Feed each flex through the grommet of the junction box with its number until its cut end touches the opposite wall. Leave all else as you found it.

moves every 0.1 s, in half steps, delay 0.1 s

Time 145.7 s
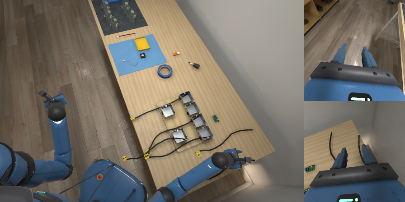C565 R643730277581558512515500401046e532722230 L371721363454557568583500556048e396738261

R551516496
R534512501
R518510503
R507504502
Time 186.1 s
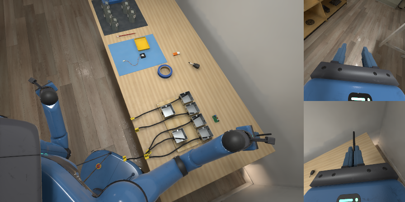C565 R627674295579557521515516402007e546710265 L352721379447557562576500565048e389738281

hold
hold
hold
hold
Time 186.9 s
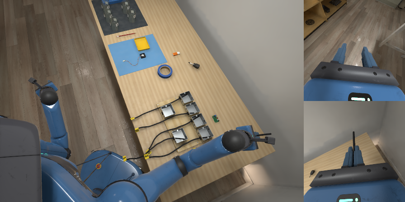C565 R627674295579557521515516402007e546710265 L352721379447557562576500565048e389738281

hold
hold
hold
R495500505
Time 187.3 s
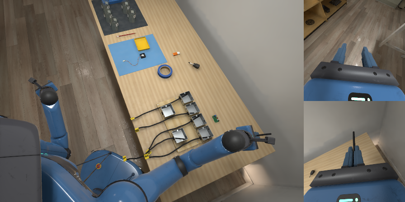C565 R627674295579557521515516402007e546710265 L352721379447557562576500565048e389738281

R488500516500498500500
R476500532498498501500
R464502543496498499500
R451504557493496498500
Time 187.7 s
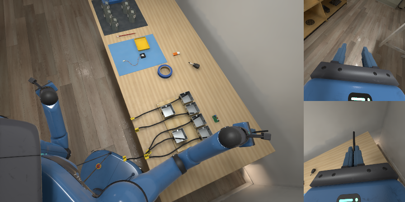C565 R622674302579557521516515402007e543711269 L352721379447557562576500565048e389738281

R440504568493496498500
R430504575493496498500
R420502578493494498500
R413502576495494497500
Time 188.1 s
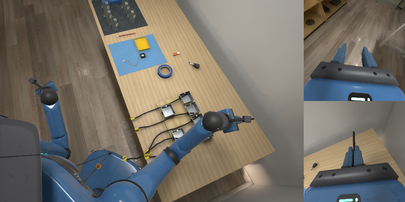C565 R607675318580557521520509402007e533712279 L352721379447557562576500565048e389738281

R408502573495494495500
R404502566495494495500
R401502561495494495500
R399500555496494495500
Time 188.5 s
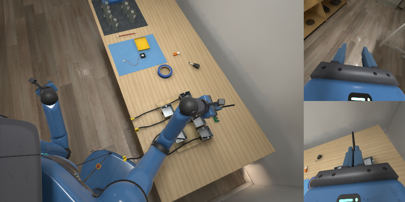C565 R586676333581554523524504403007e519715288 L352721380447557562576500565048e389738281

R395498548496494495500
R393498540496494495500
R389498535496494495500
R387498527498494494500
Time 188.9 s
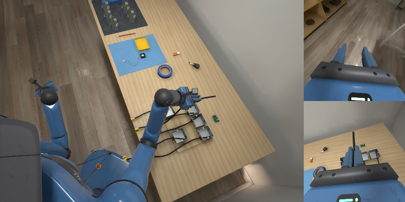C565 R562676342582551525529501404007e503716292 L352721380447557562576500565048e389738281

R387496521500494494500
R387496512500494494500
R385496505500494494500
R385494497500494494500
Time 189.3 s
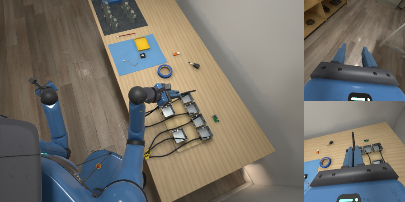C565 R536675346583547529534499406007e487718292 L352721380447557562576500565048e389738281

R387494488500494494500
R393500482501494496500
R401506480503496495500
R417520479501496498500
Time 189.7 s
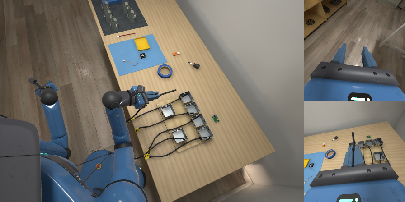C565 R512675342584542534538499407007e472721287 L352721379447557562576500565048e389738281

R436538480501496502500
R460556482499498504500
R475572486498498507500
R492588492496498509500
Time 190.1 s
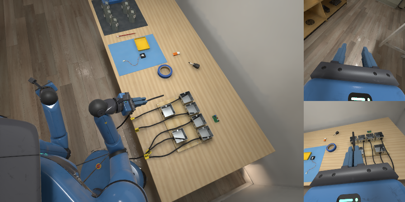C565 R501686338582544536540500408007e470727276 L352721379447557562576500565048e389738281

R505598495495500512500
R509604495495500512500
R507604496494500510500
R505602496496500509500
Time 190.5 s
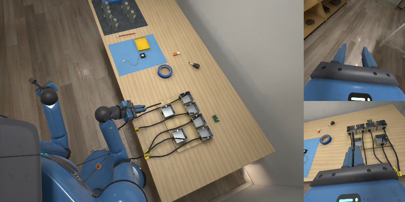C565 R503709337579552534540499408007e477733263 L352721380447557562576500565048e389738281

R501598496498500507500
R499590496497500505500
R499582498
R500570500
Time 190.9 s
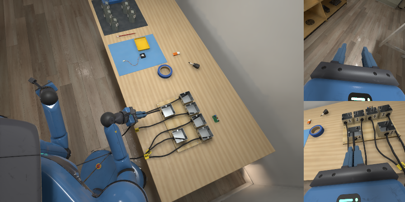C565 R503730337577555532540499408007e481737252 L352721379447557562576500565048e389738281

R500562500501498502500
R500550500
R502538499
R502528501
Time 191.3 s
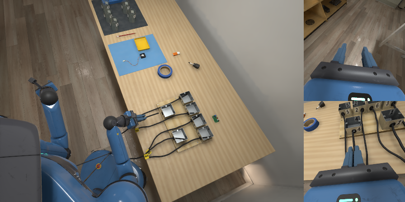C565 R503741337576555533540499408007e483737247 L352721379447557562576500565048e389738281

R502520501
R502512499
R502508499
R500504500
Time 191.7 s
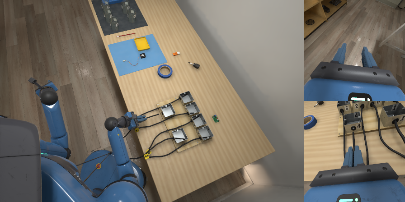C565 R504745337576555533540499408007e483738246 L352721380447557562576500565048e389738281

hold
hold
hold
hold
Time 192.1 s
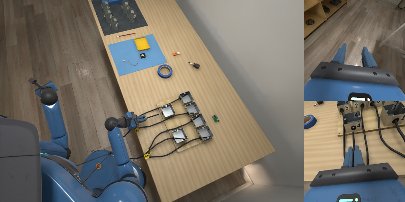C565 R503745337576555533540499408007e483738246 L352721379447557562576500565048e389738281

hold
hold
hold
R504500501
R507500502499502498500
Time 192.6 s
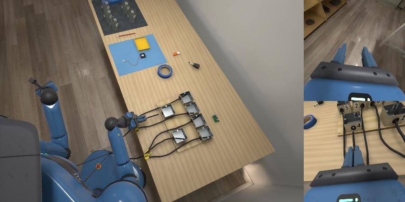C565 R504745337576555533540499408007e483738246 L352721379447557562576500565048e389738281

R511500503
R513498503501502498500
R513500503501502498500
R509500502501502498500
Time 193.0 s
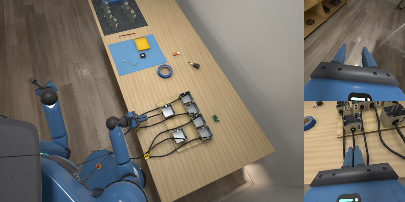C565 R506745338578554532539499408007e484738246 L352721380447557562576500565048e389738281

R504498501
hold
hold
R500500500
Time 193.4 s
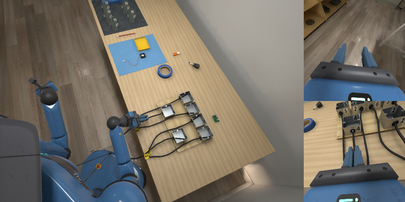C565 R507745338578553532538499408007e484738246 L352721379447557562576500565048e389738281

hold
hold
hold
R502500501
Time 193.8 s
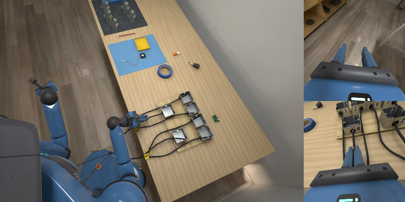C565 R507745338578553532538499408007e484738246 L352721379447557562576500565048e389738281

R505500503
R507500502
R509502502
R509502504
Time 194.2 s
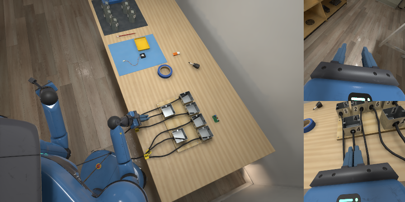C565 R508745338578553532538499408007e484738246 L352721379447557562576500565048e389738281

R507500504
R505500503
hold
hold
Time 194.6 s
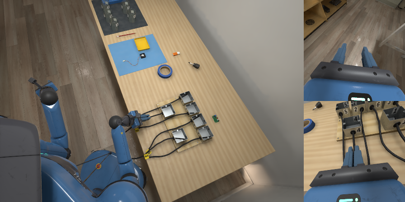C565 R509745339578553532538499408007e484737247 L352721379447557562576500565048e389738281

hold
hold
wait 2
R502502499
R502508501499500498500
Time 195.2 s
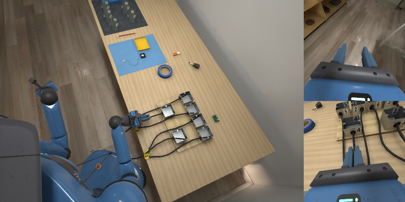C565 R509745339578553532538499408007e484738247 L352721379447557562576500565048e389738281

R504514501
R509516502501498498500
R518514505502496493500
R525510510502498491500
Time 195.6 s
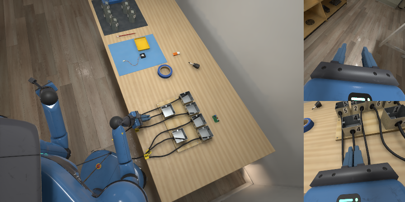C565 R511749340579552533539499408007e485738245 L352721380447557562576500565048e389738281

R528506513502502491500
R529504515502506491500
R524500518498514494500
R520498521498524499500
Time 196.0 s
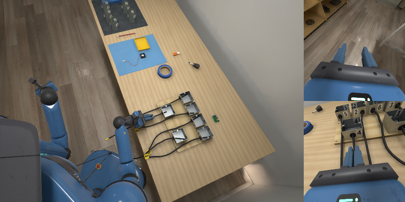C565 R517750342583546531536497407007e484737249 L352721379447557563576500565048e389738281

R520496521499528502500
R519496517497528503500
R518496512497522503500
R513496509499514502500
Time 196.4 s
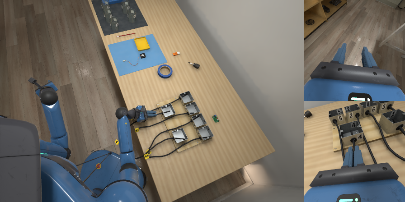C565 R522749347587547512516495401007e483734263 L352721380447557562576500565048e389738281

R507498504500508500500
hold
hold
hold
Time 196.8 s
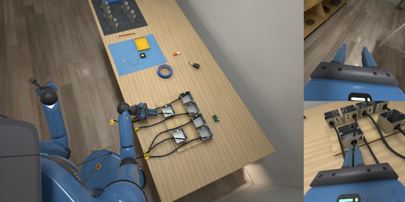C565 R523749348587548507511495401007e483733265 L352721379447557562576500565048e389738281

hold
hold
hold
hold
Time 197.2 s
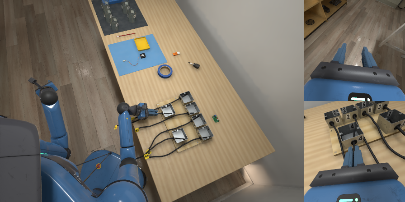C565 R523749347587548508512495401007e483733265 L352721380447557562576500565048e389738281

hold
hold
hold
hold
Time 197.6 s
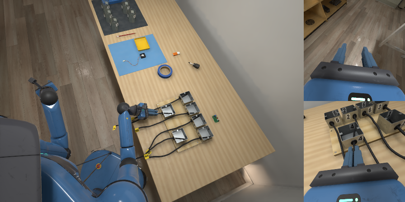C565 R523749347587548508512495401007e483733265 L352721380447557562576500565048e389738281

hold
hold
R506498500500502508500
R513496501499504519500
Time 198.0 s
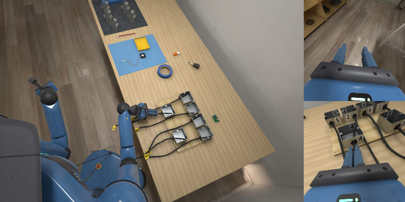C565 R523749347587549507511495401007e483733265 L352721379447557562576500565048e389738281

R515494502500506523500
R513494503500506521500
R511496501499504513500
R511498501
